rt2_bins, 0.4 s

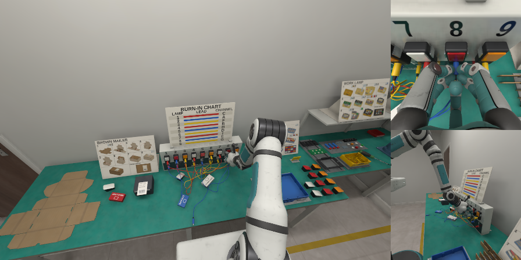R 690 -192 143, 73 0 -68, -55 -59 -59, 15, tips 0 -17 147, 16 -5 147, 6 7 143, 12 -17 93, -7 -3 142. Base. Camera 27 172 1010, 76 -12 -64, -16 -99 0

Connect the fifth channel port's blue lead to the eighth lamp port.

0 127 128 128 128 128 128 255 128 128 128 129 128 128 128 128 128 128 128 128 128 129 128 128 128 128
